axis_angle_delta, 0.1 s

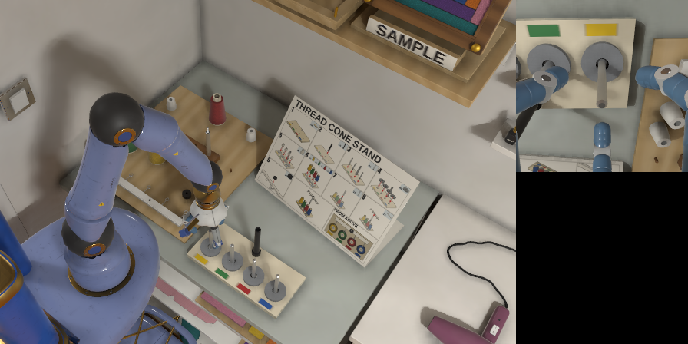R 314 -130 110, 1 0 -100, 51 86 1, 67, tips 0 -41 147, 36 21 147, -36 21 147. Base. Camera -275 -647 1439, 50 32 -80, 59 -81 4

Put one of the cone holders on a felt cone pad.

position: 0.6 0.6 2.6; rotation: 0.13 0.21 0.97 2.1; gripper: 6.7; thumb: 0.0 0.0 0.0; index: 0.0 0.1 0.0; middle: 0.0 0.0 0.0
base: 0.0 0.0 0.0
